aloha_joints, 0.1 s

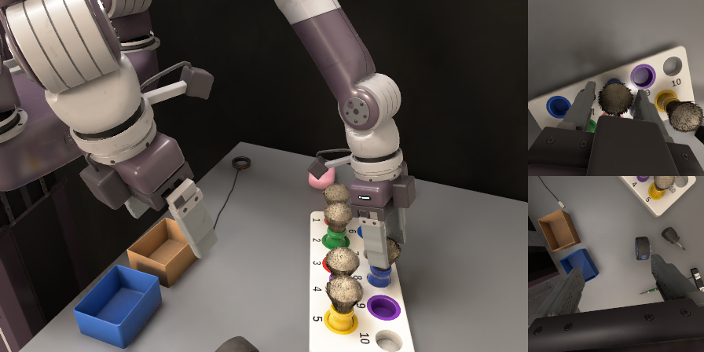R joints 24 -1 36 115 34 35 62, 348 -238 242, 12 29 -95, 91 -41 -1, 94. L joints -23 68 1 68 -1 28 4, 591 -39 94, 24 -10 -97, -35 -94 1, 57. Torso joints 870. Camera 550 -590 545, -22 82 -53, 97 26 0
[-0.408, 1.194, 0.009, 1.192, -0.014, 0.485, 0.067, 0.61, 0.413, -0.012, 0.624, 2.009, 0.586, 0.611, 1.081, 1.00, 0.870]

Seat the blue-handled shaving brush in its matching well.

[-0.408, 1.199, 0.011, 1.188, -0.014, 0.478, 0.066, 0.61, 0.414, -0.012, 0.625, 2.009, 0.586, 0.611, 1.080, 1.00, 0.870]
